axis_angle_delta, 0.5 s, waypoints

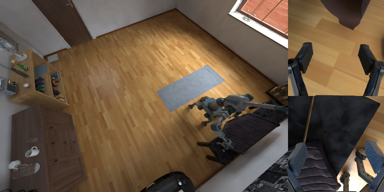R 513 -488 564, 15 -3 -99, -92 -38 -12, 96. L 424 286 159, 31 -82 -48, -93 -36 1, 79. Base. Camera -118 -1412 2246, -37 17 -91, 49 87 -3

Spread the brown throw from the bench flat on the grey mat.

right position: -2.3 -0.4 -3.1; rotation: 0.71 0.31 -0.63 5.1
left position: 0.1 0.0 0.0
base: 0.0 0.0 0.0
